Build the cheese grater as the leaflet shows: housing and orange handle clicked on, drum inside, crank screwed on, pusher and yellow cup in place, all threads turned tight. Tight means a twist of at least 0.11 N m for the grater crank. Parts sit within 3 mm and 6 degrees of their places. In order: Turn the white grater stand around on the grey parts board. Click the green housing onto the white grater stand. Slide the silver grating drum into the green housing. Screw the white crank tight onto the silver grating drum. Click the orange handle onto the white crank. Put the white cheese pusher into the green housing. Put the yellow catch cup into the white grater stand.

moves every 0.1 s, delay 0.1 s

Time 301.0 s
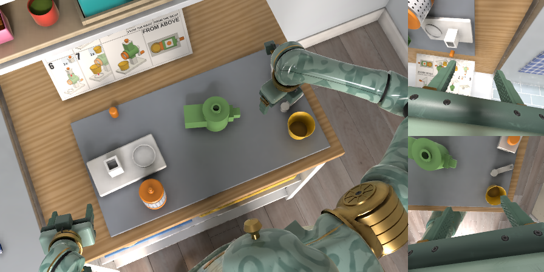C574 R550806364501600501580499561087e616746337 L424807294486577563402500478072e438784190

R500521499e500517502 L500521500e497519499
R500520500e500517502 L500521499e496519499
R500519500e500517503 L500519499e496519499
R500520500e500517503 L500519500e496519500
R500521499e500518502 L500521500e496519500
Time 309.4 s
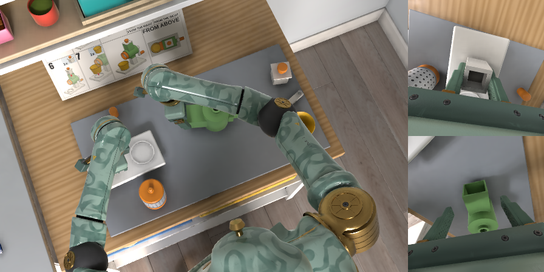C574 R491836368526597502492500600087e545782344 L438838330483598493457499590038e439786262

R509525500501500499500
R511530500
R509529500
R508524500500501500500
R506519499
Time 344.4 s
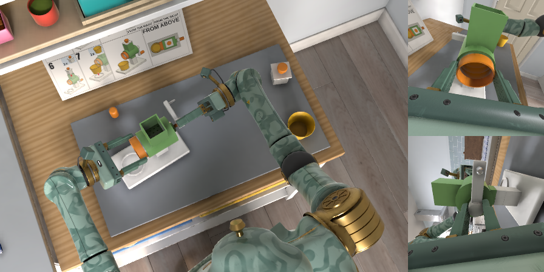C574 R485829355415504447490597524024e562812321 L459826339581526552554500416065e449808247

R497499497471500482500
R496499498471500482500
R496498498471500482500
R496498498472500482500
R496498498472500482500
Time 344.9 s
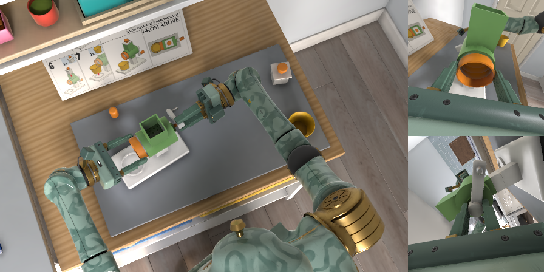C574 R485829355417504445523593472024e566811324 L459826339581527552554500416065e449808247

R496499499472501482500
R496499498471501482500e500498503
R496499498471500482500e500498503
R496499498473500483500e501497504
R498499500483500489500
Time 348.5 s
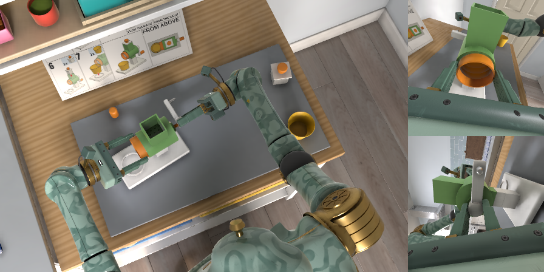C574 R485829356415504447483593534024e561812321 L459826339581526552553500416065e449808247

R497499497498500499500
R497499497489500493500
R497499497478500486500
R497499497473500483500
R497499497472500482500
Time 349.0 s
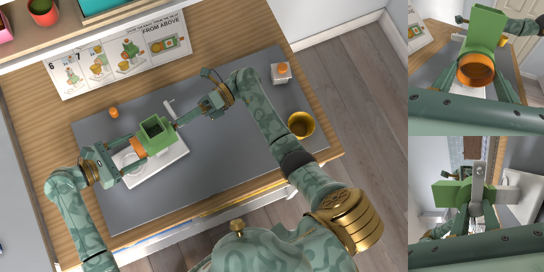C574 R485829356416504446493598519024e563812321 L459826339581526552554500416065e449808247

R497498498471500482500e502497504
R497498498471500482500
R497498499471500482500
R497499498471501482500
R497499498472501482500
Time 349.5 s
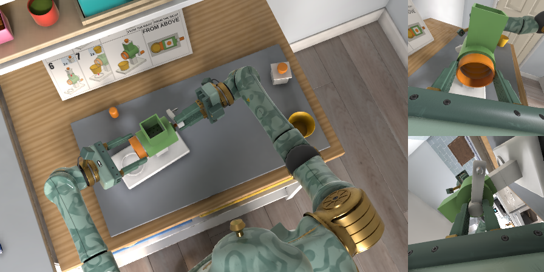C574 R485828355417504445525591468024e565810325 L459826339581526552554500416065e449808247

R497499498472500481500
R496499499471500481500
R497499499473501483500
R499499500483501489500
R501499501494500496500
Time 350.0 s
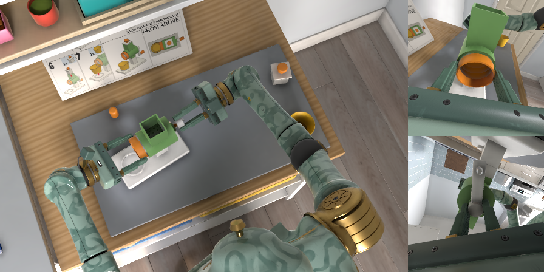C574 R485828355417503444549551430024e568808327 L459826339581527552554500416065e449808247

R502499502
R503499502
R503499501
hold
hold
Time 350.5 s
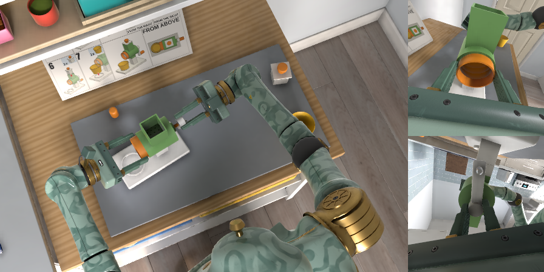C574 R486828356417503444551546427024e569808328 L460826339582526552553500416065e449807247

hold
R507499503502500502500
R512499507507500505500
R511500507517500511500
R507500503526500516500
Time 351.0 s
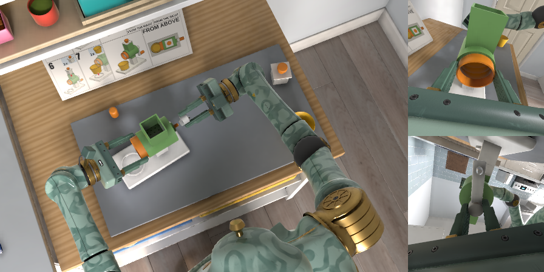C574 R489828358417502444548554431024e570807329 L460826339582526552553500416065e449807247

R505500501531500520500e495504494
R504499501532499521500e493504494
R504499502532499521500e493504495
R504500502533500521500e495504495
R504500501533500520500e495503495
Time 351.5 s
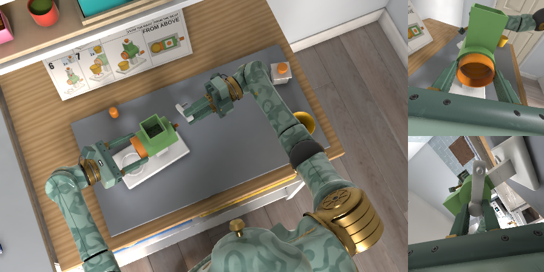C574 R491828360417503445520595476024e567809327 L460826339582526552553500416065e449808247

R503499501532500520500
R503499501532500521500
R504500501531499520500
R503500501519499512500
R501499500507500504500
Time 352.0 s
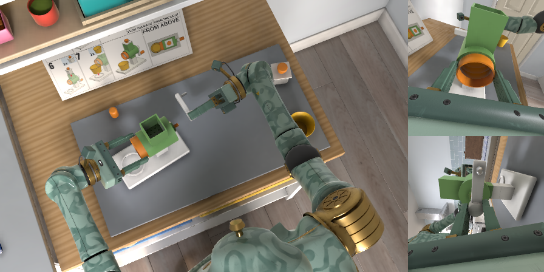C574 R493829361416504446484594531024e565810324 L460826339582526552553500416065e449807247

hold
R500499499500500500500
R499500499
R494500495
R489499491
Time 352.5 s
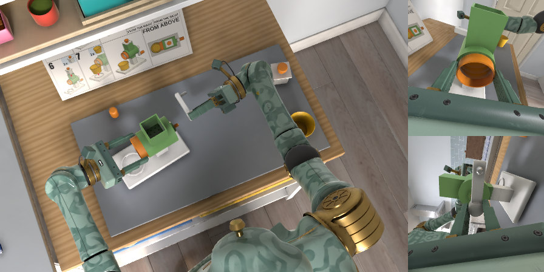C574 R492829361416504446483593534024e564810324 L460826339582526552553500416065e449807247

R487499490
R488499491
R491500493
R494499495
R495499497
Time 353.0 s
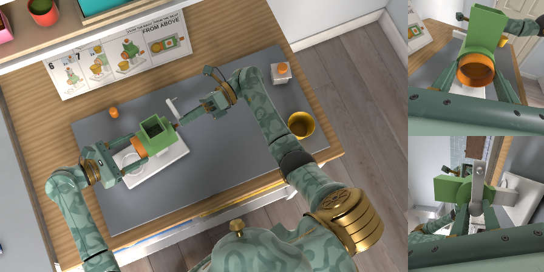C574 R486829356416504446483593534024e561812321 L460826339582526552553500416065e449807247

R496500497
R497500497
R496499496
R496499496
R496499496498500499500
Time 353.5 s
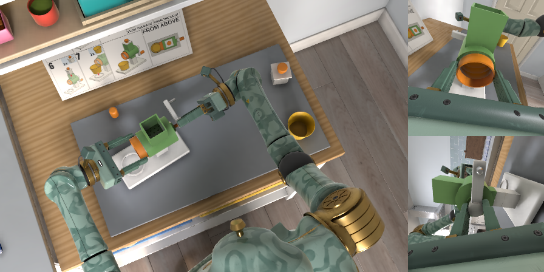C574 R485829355416504447483593534024e561812320 L459826339581526552553500415065e449807247

R497499497489500493500
R497499497478500486500
R497499497472500483500e502499503
R497499497472500482500
R497499497471500482500
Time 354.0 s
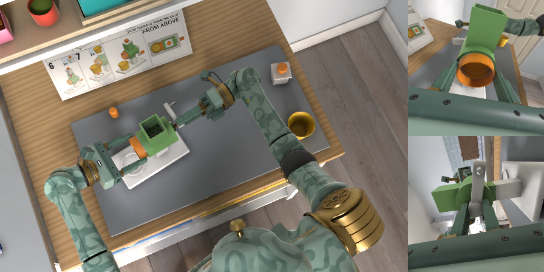C574 R485829355416504446503600503024e562812321 L459826339581527552554500416065e449808247

R497498498471500482500
R497498498471500482500
R497499499472500482500
R496499499471501481500
R496499498471500481500
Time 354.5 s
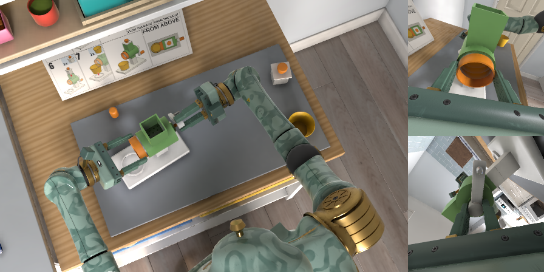C574 R485828355417503444534582454024e565810324 L459826339581527552554500416065e449808247

R497499498472500482500
R498500498473500482500
R501500500483500488500
R502500501
R504500502
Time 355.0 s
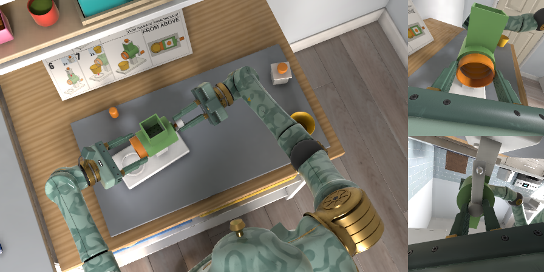C574 R485828355417501444550546427024e568809327 L459826339581526552554500416065e449808247

R504500503
R504500503
hold
R504500502
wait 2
R501500501
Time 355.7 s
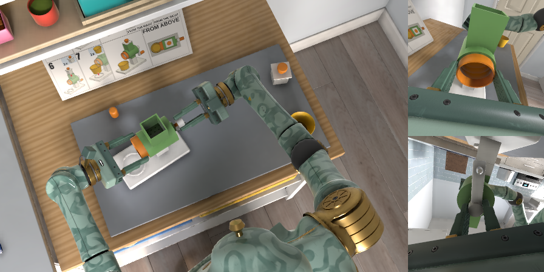C574 R485828355417502444550546427024e568808327 L460826340581526552554500416065e450808247

R499501499500500499517
hold
hold
hold
R503499501
R514499509e503497503
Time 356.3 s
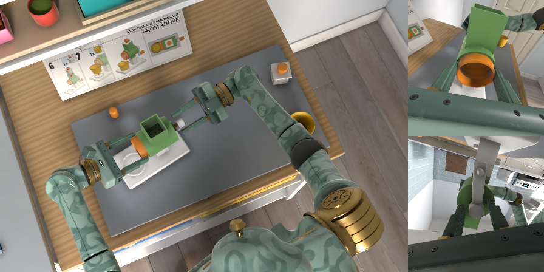C574 R485828355417502444551545427041e568808327 L460826339581526552554500416065e450808247

R524498518501500499460
R517498526502501495500
R501499529502501491500
R490503522499501487500
R486508511496500486500
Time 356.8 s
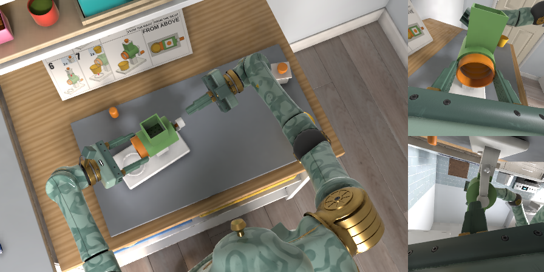C574 R491828366417509445553543427000e568803334 L460826339581526552554500416065e450807247

R483507498496500490500
R481502490
R480500486
R481501485
R492511485
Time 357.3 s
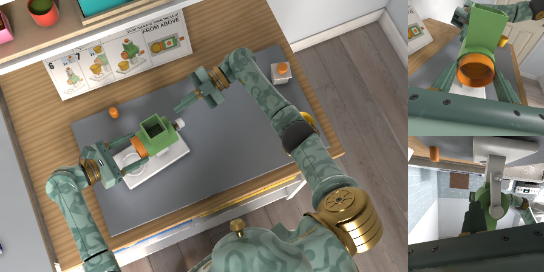C574 R482830365419518444558532425000e561800336 L460826339581526552554500416065e450807247

R505521484
R514519480
R517510476
R519498474
R517486476
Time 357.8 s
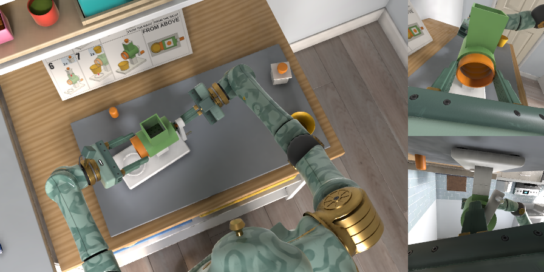C574 R484838355419518445558532425000e567807328 L460826339582526552553500415065e449807247

R512477481
R506471489
R500468500
R494470509e496493511
R488477518e484491515
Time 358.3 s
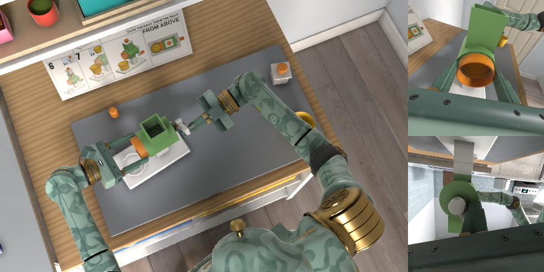C574 R488826348419518445558532425000e580810324 L460826339582526552553500415065e449807247

R484486524
R483499525
R484510524
R487521518
R492526512
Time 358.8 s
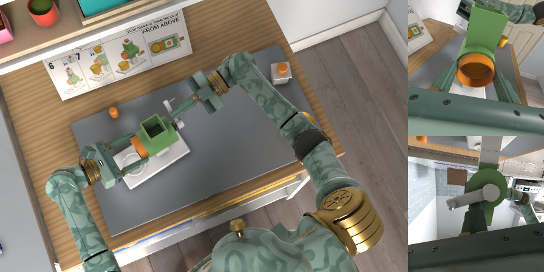C574 R481822360419517444558532425000e568804333 L460826339581526552554500416065e449807247

R497518505
R499506501
hold
hold
R504512495 L500499499500500500509
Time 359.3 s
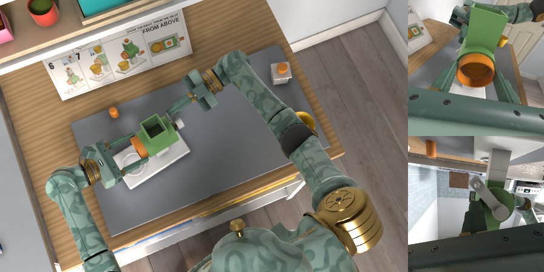C574 R478829363419518445558532425000e561801335 L460826339582526552553500415065e449807247

R507524489
R512523482
R515514477
R518503475
R518492475
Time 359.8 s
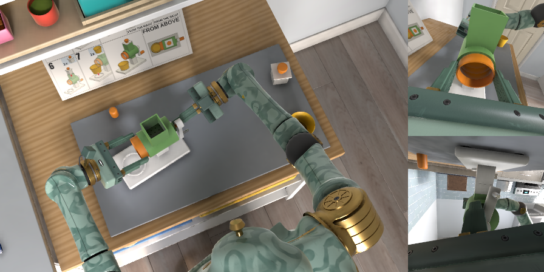C574 R483837356419518445558532425000e566807329 L460826339582526552553500415066e449807247

R514480479
R509473486
R503468496
R497469505e501495507
R490474514
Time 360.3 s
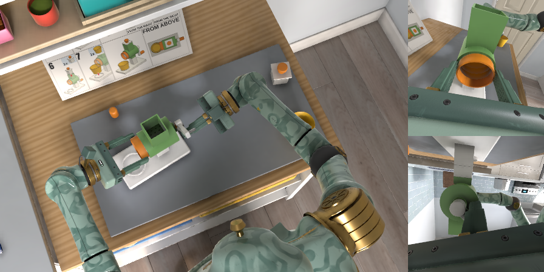C574 R489827348419518445558532425000e581810324 L460826339581526552553500415066e449807247

R485482521
R483493525 L501500500501501499509
R483505525
R486516521 L500500500500500500500
R490524515 L500499499
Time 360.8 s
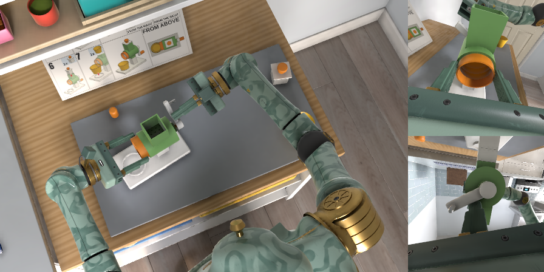C574 R481821359419517444558532425000e570804332 L460826339582525552553500415066e450807247

R496530505
R502530496
R509527487
R513520480
R517509476
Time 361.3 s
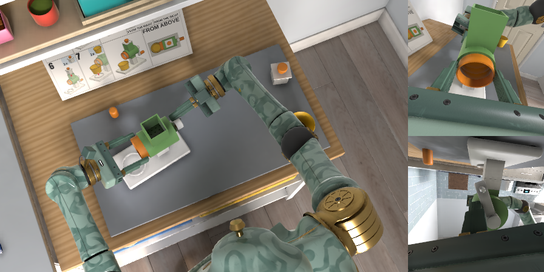C574 R480835360419517444558532425000e562803333 L460826339582526552553500415066e450807247

R518497474
R516486476
R513477481
R506470491
R500468500e507497504
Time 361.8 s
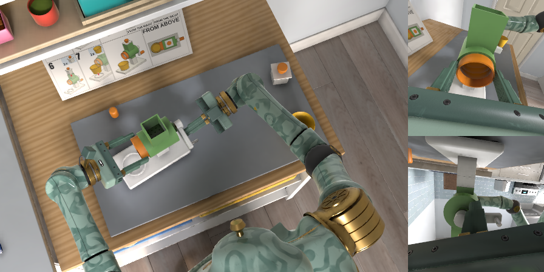C574 R488833348419518445558532425000e578810324 L460826339582526552553500415066e450808247

R493471510e495493510
R488477517e486490516
R484486523e477488518
R483497525
R486504520
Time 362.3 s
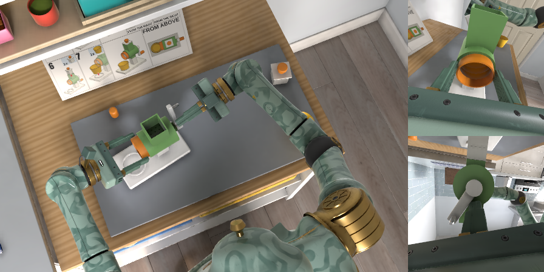C574 R484820354419518445558532425000e575806330 L460826339582526552554500416066e450808247

R490509514
R494513510
R495515508
R497517505
R499518502
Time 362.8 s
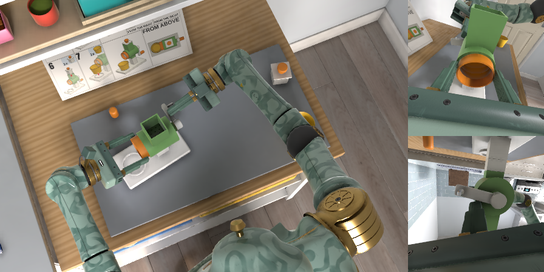C574 R479825362419517444558532425000e564802334 L460826339582526552553500415066e450807247

R501518498
R503517495
R505517492
R506514491
R505509493
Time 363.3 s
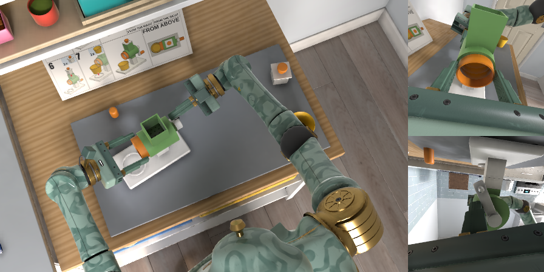C574 R480834361419517445558533425000e561802334 L460826339582526552554500416066e450807247

hold
hold
hold
R500499501 L500500499500501500522
R500498504 L498500498500500500531
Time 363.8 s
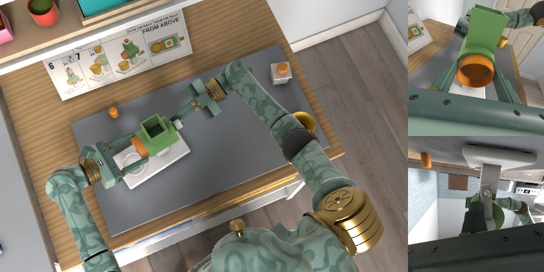C574 R481836360418517445558532425000e562804332 L460826339582526552553500415066e450807247

R510497510 L490500493
R521496514501499500540 L481499487
R521491513504498501540 L478497485
R514485509508496502540 L481493487
R507476503514493503517 L488482492
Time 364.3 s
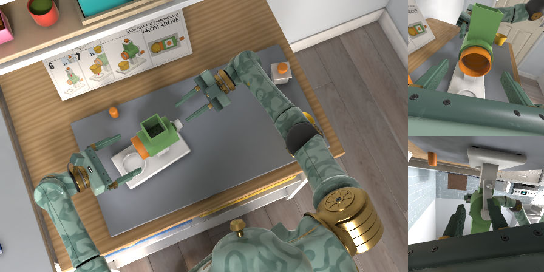C574 R488833365420519444559536428052e564801336 L452825334582526552554500416097e446808244

R503467500518491505500 L495470497
R502460498522488506500 L500459500e495498499
R503455499525486507500 L500453500501499500500e494496500
R503452499527486507500 L499452500e491494501
R502449499528486507500 L499453499e488491502
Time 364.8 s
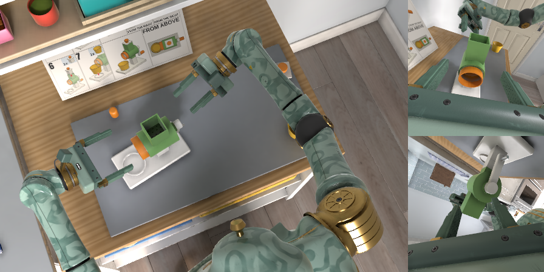C574 R489814366429535439566564460057e569797340 L450806333581526553555501416097e441807242

R501451499527485507500 L500460499e489491503
R502451501527485507500 L499467500500499500500e491492503
R502454500525486507500 L500480500
R502458500523488506500
R501465500519490505500
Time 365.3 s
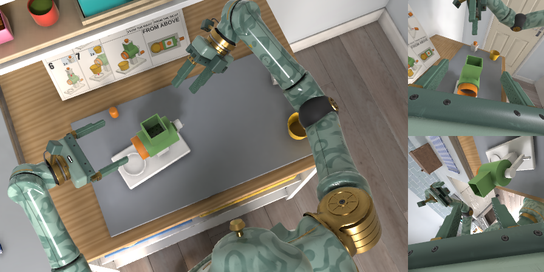C574 R490788366439556444560579514057e570786348 L450790333580526553555500417097e436803243

R500472501515492504500e493485507
R500484501509495503500
R500494500
hold
hold
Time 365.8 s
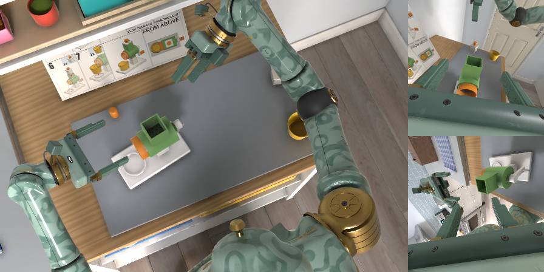C574 R490779367441563450554577534057e568779351 L450790333580526553555501417097e436802243

R500501499e503499502 L500501500e495501498
R500506499e511497506 L500506500e484502492
R500513500e516499508 L499513500e477506488
R500519500e515505509 L499519499e477511488
R500524500e513510507 L499524499e479514489
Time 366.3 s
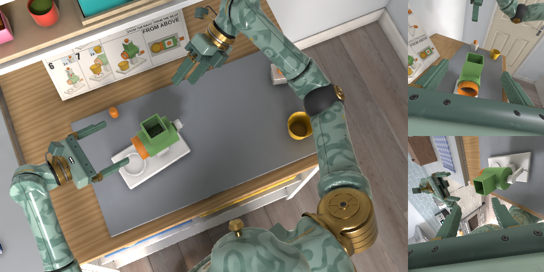C574 R490783367441563450554577534057e572779353 L450794333580526553555500417097e431803241

R500527500499500500500e511513506 L500527500500500499500e482515491
R500524500e507515505 L500524500e486516494
R500521500e505516505 L500521500e488517496
R501520500e505516505 L500520499e489517497
R501520499e505517505 L500520499e490517497
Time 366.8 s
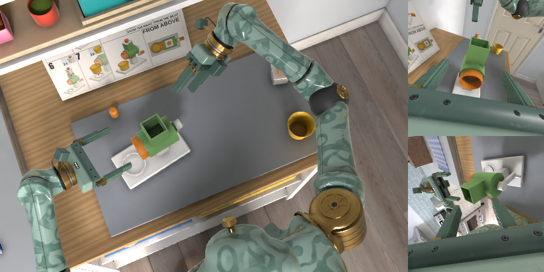C574 R490796367441563449554577533057e577786356 L450807333581525553555500417097e422812236

R500520500e504516505 L500520499e490517497
R500518500e503516505 L500518499e490517498
R500520499e504517505 L500519500e490517498
R501520499e504517505 L500520500e489516498
R501519499e504517505 L501520499e489516498
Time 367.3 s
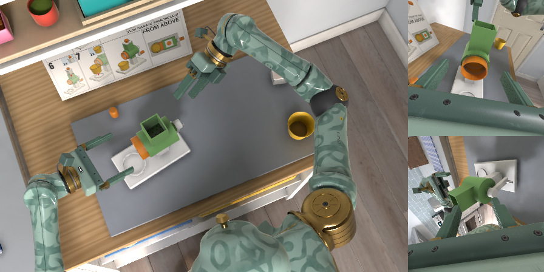C574 R490807367441563449554577533057e579795358 L450818333581525553555500417097e417821235

R501518500e504516505 L500518499e489516498
R500518499e504516505 L501517499e488515499
R501514499e504514506 L500514499e487513499
R501508499e503508505 L501508499e488507499
R501502499501500500500 Le492500499
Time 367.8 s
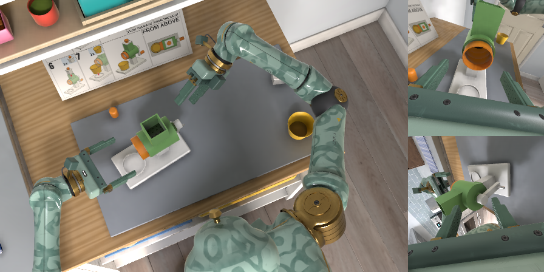C574 R490816367441563449554577533057e582804361 L450827333581525553555500417097e411829233

L501499499501500501500
hold
L500501499500500500500
hold
R499502504500502499500
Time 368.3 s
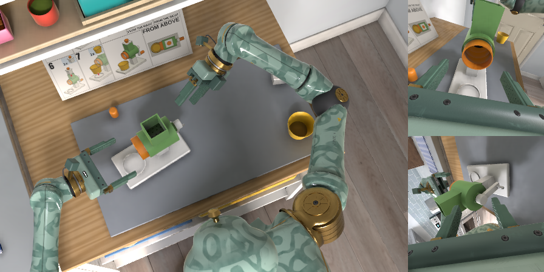C574 R490816367441563450554577534057e583804362 L450827333581526553555501417097e409829233

R494508516503507496500
R489515530505513493500
R486520541508517492500
R484520550512520493500 L500500500
R483517557517521496500
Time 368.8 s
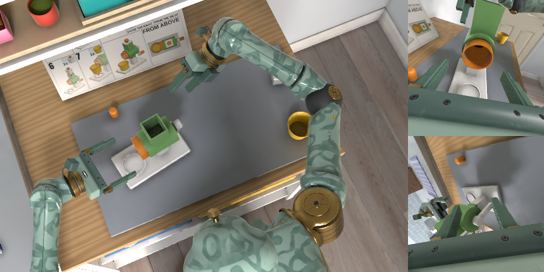C574 R485823381440573467567568528057e578804363 L450828333580526554555501417097e409829233

R480514561521521499500
R476506560524518503500
R472498554528513507500
R467489542531507511500
R462484526531500514500
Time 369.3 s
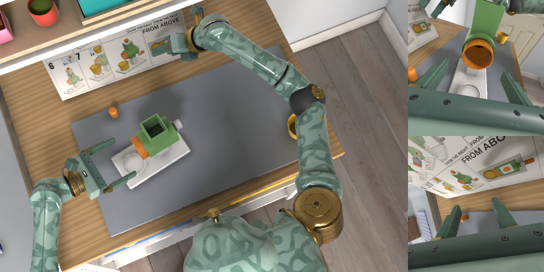C574 R473827410433573517573559534057e568805363 L450828333581526554555501417097e409829233

R458481506530492514500
R456483487528485512500
R456489469526479509500
R460499457523475504500
R466510450520473498500
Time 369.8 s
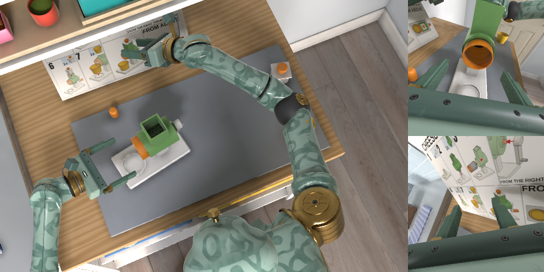C574 R450820406415545526547545576057e560813360 L450828333581526553555501417097e409829233

R473519446518472493500
R482528448516473488500
R491532454514476484500
R500533465512480481500
R506531475511484481500
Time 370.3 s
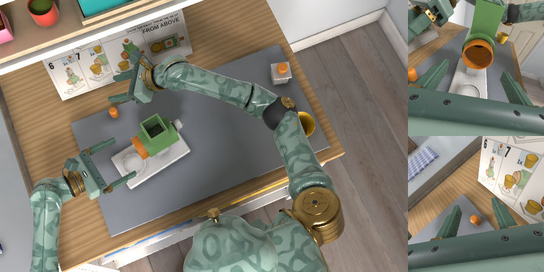C574 R440833380418558500510514599057e552816358 L450828333581526553555501417097e409829233

R510528484510488481500
R511521490508491484500
R507510495504495491500
hold
hold
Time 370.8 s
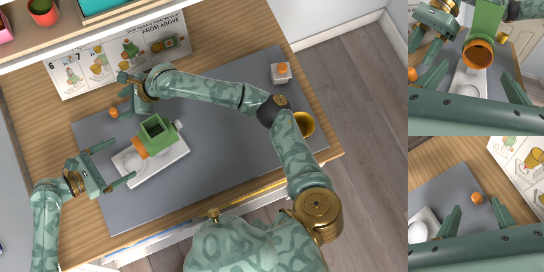C574 R443844374436577497494500600057e548812359 L450828333581526553555501417097e409829233

R494510500
R487520500
R484523499
R484519499
R487516499
